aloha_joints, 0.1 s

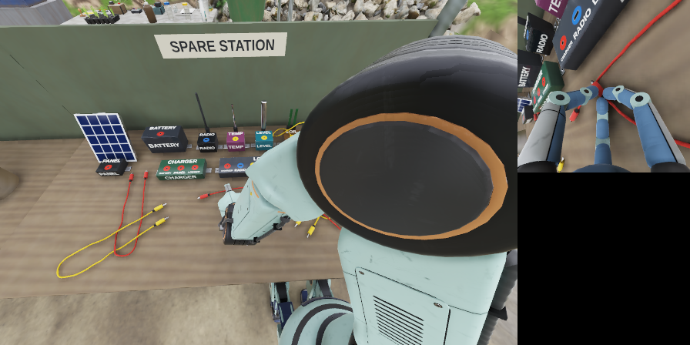R joints -48 18 138 -134 40 -24, 360 296 13, 70 22 -68, -65 -20 -73, 8, tips 0 -18 147, 9 2 144, -8 2 144. Torso joints 141. Base. Head -3 54. Camera 57 206 581, 58 -3 -81, -5 -100 0
[-0.835, 0.315, 2.415, -2.333, 0.690, -0.418, 0.05, 0.000, -0.018, 0.147, 0.009, 0.002, 0.144, -0.008, 0.002, 0.144, 0.141, 0.000, 0.000, 0.000, -0.050, 0.949]

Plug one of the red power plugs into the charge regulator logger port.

[-0.840, 0.264, 2.411, -2.277, 0.655, -0.484, 0.00, 0.000, -0.018, 0.147, -0.001, 0.001, 0.140, 0.003, 0.001, 0.138, 0.141, 0.000, 0.000, 0.000, -0.052, 0.947]
